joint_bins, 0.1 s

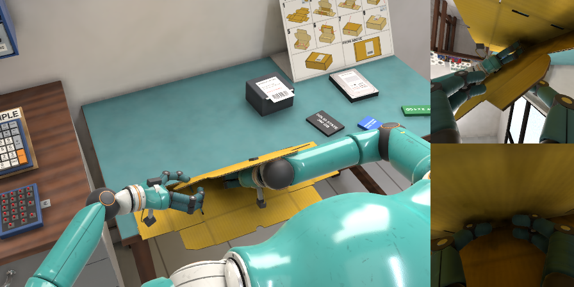R joints 78 38 -70 116 17 -87 5, 527 -17 11, 70 11 -70, -1 99 14, 29, tips 0 -24 129, 12 22 130, -12 23 130. L joints 37 71 -21 115 128 -44 -148, 449 133 120, 16 -93 -34, 97 21 -12, 50, tips 0 35 132, 12 -32 131, -12 -32 131. Torso joints 406. Base. Camera -260 326 952, 69 -24 -69, -37 -93 -4

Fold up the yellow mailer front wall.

128 128 128 128 128 128 128 69 128 128 128 128 128 128 128 128 128 136 130 127 119 132 123 144 97 128 128 128 128 128 128 128 128 128 128 128 128 128
